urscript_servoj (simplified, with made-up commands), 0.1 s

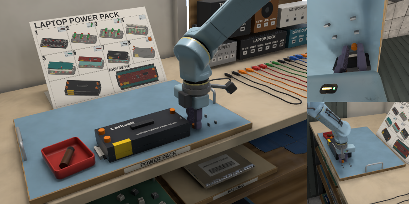R joints -9 18 16 118 -21 53 -74, 439 154 33, -1 0 -100, -100 2 1, 22. Torso joints 399. Base. Camera -128 553 416, 82 -40 -42, -47 -88 -6
servoj([-0.1499, 0.3056, 0.2827, 2.0608, -0.3594, 0.9329, -1.2977])
rq_move(177)
set_torso([0.399])
set_base([0.000, 0.000, 0.0000])

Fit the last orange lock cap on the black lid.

rq_move(255)
